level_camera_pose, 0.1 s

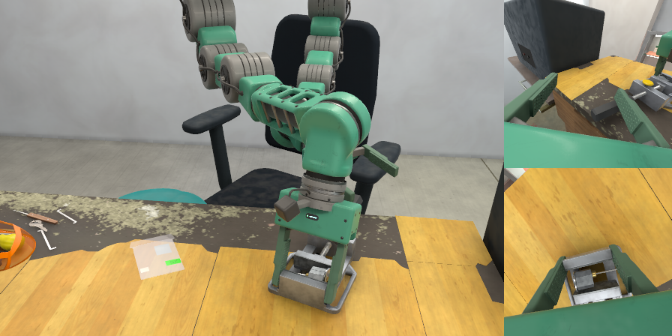R 75 473 541, -17 93 -32, -88 0 48, 72. L 225 427 786, 56 15 -81, -82 19 -53, 104. Base. Camera 496, 0 45 89, 100 0 0
R519618385483593468412500548072 L556607447556515419418519447104 B500500500

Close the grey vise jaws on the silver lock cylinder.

R518624387483594470413500550061 L560608445556515419418519447104
